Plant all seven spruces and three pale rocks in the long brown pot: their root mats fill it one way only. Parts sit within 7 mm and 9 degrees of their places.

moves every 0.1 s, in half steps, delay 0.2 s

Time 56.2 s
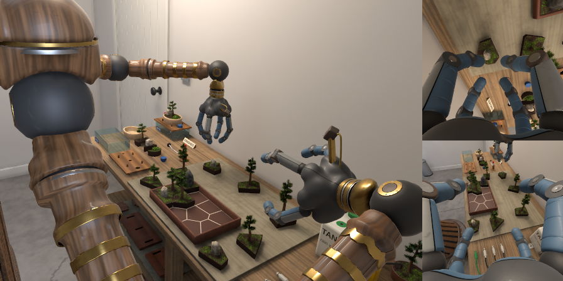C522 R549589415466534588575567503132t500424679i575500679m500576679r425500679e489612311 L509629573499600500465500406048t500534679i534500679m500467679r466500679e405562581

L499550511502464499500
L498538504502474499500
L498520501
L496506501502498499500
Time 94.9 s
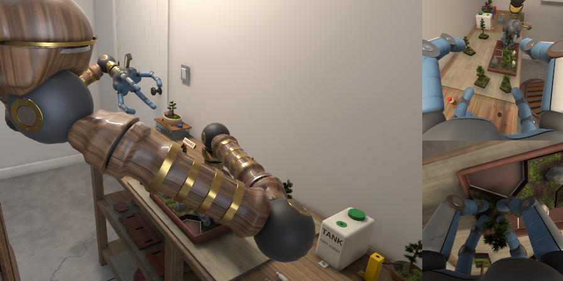C522 R507657471500600502539498592034t500473678i526500678m500527678r474500678e535590369 L437589574571534438472433431131t500576679i576500679m500425679r424500679e318611553

hold
Rt500498500
hold
R499498498t500500499i497500499m500497499r502500499
R499496498t500504499i493500497m500493497r507500497
Rt500507497i489500495m500488495r511500495
Rt500507498i490500496r510500496
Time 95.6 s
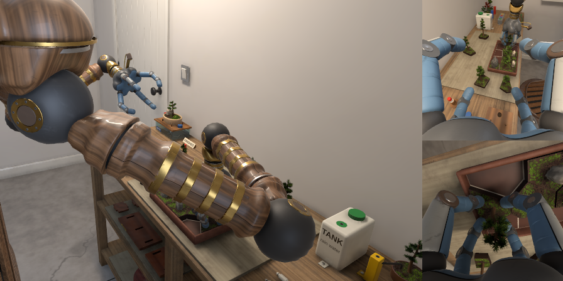C522 R507657471500600502539498592048t500465678i532500679m500533679r467500679e535590369 L437589574571534438472433431131t500576679i576500679m500425679r424500679e318611553

R499500498t500499501i506500502m500506502r495500502
Rt500496503r491500504
R499498498
R499498498
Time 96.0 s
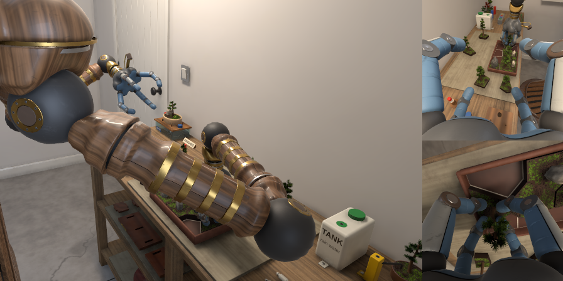C522 R507656471500600502539498592032t500471676i523500675m500523675r476500675e535590369 L437589574571534438472433431131t500576679i576500679m500425679r424500679e318611553

hold
hold
R499494498t500496499i505500500m500505500r495500500
R497488500t500490499i511500500m500510500r490500500
R497486500t500490500i511500500m500511500r489500500
